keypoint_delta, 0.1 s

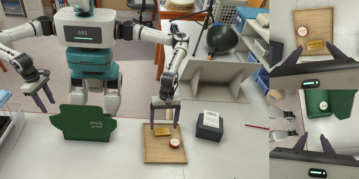R -403 750 791, 21 98 -1, -30 6 -95, 56. L 174 808 729, 2 99 -17, -100 0 -9, 106. Base. Camera 871, 2 62 78, 100 -4 0

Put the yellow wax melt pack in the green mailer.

R500500500500500500500500500 L499527501505500499496501498
